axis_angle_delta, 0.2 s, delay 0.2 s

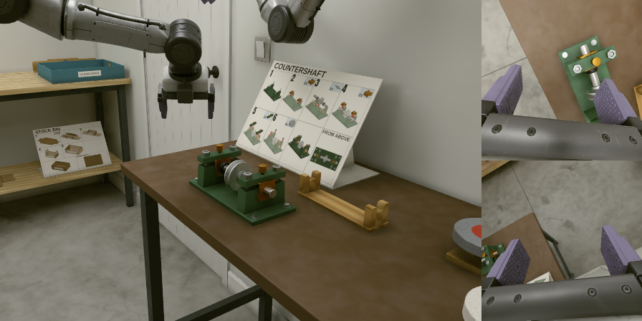R 593 -162 454, 25 72 -64, 94 -34 -1, 94. L 200 130 207, 40 -24 -89, -53 -85 -1, 94. Base. Camera -651 594 437, 76 -55 -34, -58 -81 2

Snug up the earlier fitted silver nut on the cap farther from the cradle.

right position: 0.0 0.0 0.0
left position: 0.0 1.2 1.1; rotation: -0.38 -0.49 -0.79 11.6
